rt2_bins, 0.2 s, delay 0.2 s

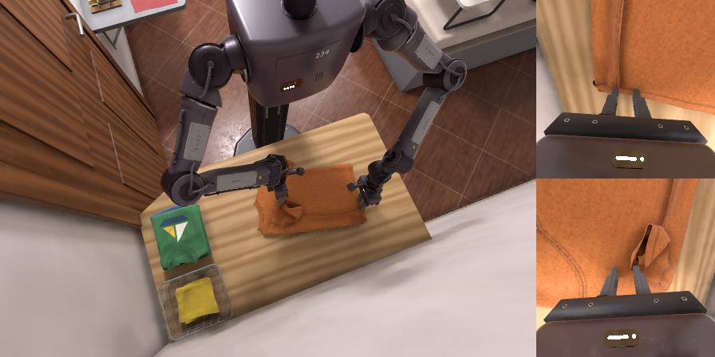R 334 -117 31, 38 -2 -92, 92 -9 38, 26. L 470 181 29, 32 -14 -94, -92 19 -34, 25. Base. Camera 528 -253 1159, -24 10 -96, 35 94 1

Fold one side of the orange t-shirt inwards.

0 125 128 134 128 128 128 194 125 129 135 128 128 128 196 128 128 128
